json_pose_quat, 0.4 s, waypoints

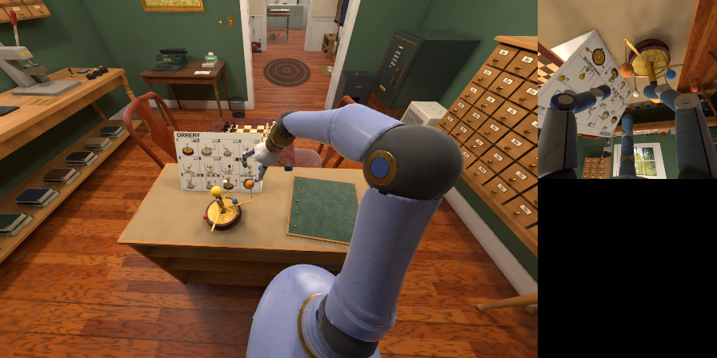R 504 241 259, 13 48 -87, -68 68 28, 54, tips 0 -35 146, 30 17 146, -30 18 146. Base. Camera 19 156 740, 68 4 -74, 6 -100 0
{"arm": {"position": [0.504, 0.241, 0.259], "rotation": [0.152, -0.344, 0.903, 0.210], "gripper": 0.054, "thumb": [0.000, -0.035, 0.146], "index": [0.030, 0.017, 0.146], "middle": [-0.030, 0.018, 0.146]}, "base": [0.000, 0.000, 0.000]}

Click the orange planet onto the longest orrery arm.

{"arm": {"position": [0.495, 0.205, 0.293], "rotation": [0.150, -0.345, 0.902, 0.212], "index": [0.031, 0.017, 0.146], "middle": [-0.030, 0.017, 0.146]}}
